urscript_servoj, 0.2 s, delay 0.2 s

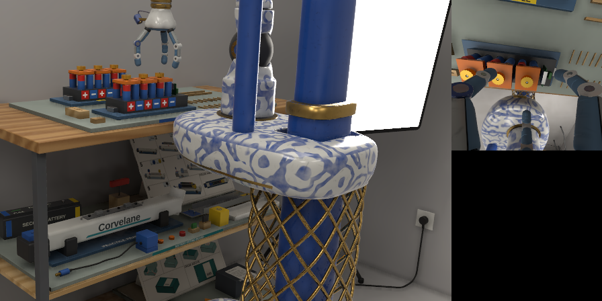R joints -4 -1 1 124 0 57 118, 381 26 1016, 0 0 -100, -39 -92 0, 104, tips 0 -63 147, 51 30 147, -50 28 147. Torso joints 519. Base. Camera -907 1133 1186, 65 -72 -24, -73 -68 5
servoj([-0.0638, -0.0121, 0.0208, 2.1671, -0.0045, 0.9869, 2.0567])
rq_move(69)
set_thumb([0.000, -0.063, 0.147])
set_index([0.051, 0.030, 0.147])
set_middle([-0.050, 0.028, 0.147])
set_torso([0.519])
set_base([0.000, 0.000, 0.0000])

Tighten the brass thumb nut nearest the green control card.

servoj([-0.0677, -0.0092, 0.0178, 2.1752, -0.0049, 0.9733, 1.4719])
rq_move(126)
set_thumb([0.000, -0.051, 0.146])
set_index([0.036, 0.021, 0.143])
set_middle([-0.032, 0.019, 0.139])
